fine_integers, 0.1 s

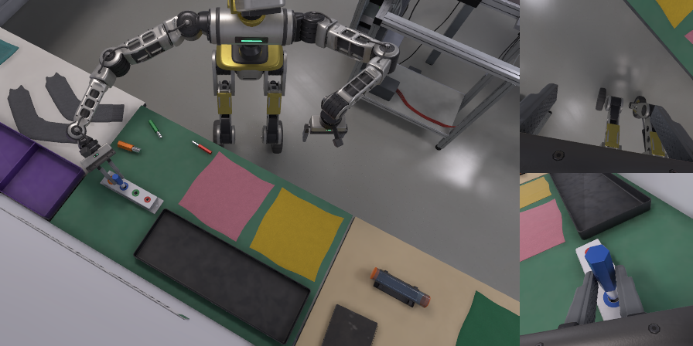R 564 -479 94, 64 59 -50, 68 -74 0, 22. L 453 244 195, 0 0 -100, 0 -100 0, 110. Base. Camera 1050 -33 1382, -37 4 -93, 2 100 4
56443,-47883,9427,-22760,-8872,-13147,2187,45305,24366,19468,31410,21,7,11000,0,0,0

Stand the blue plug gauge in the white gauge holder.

56450,-47834,9228,-22763,-8882,-13131,14,45301,24366,19470,31411,20,7,11000,-8,-1,2
